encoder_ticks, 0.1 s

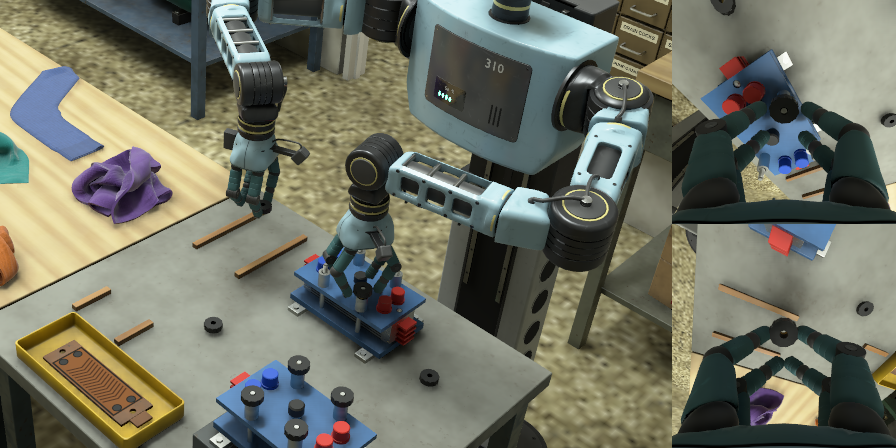R joints 92 53 -93 113 -90 88 -143, 437 -187 144, 0 0 -100, 92 39 0, 23, tips 19 -20 131, 19 19 131, -19 7 127, -19 -8 127. L joints 80 27 -86 104 -99 92 47, 423 45 111, 0 0 -100, 86 -50 0, 35, tips 19 25 131, 19 -26 131, -19 -24 131, -19 25 131. Torso joints 743. Base. Camera 1441 819 1125, -63 -52 -58, -68 73 9
3094,2648,988,3336,1027,3047,425,23,19,-20,131,19,19,131,-19,7,127,-19,-8,127,2959,2356,1068,3234,924,3090,2578,35,19,25,131,19,-26,131,-19,-24,131,-19,25,131,743,0,0,2048

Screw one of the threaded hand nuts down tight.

3094,2648,988,3336,1027,3047,425,8,19,-12,129,19,6,127,-19,8,128,-19,-8,128,2943,2340,1087,3202,909,3102,2971,34,19,26,131,19,-25,131,-19,-25,131,-19,25,131,743,0,0,2048
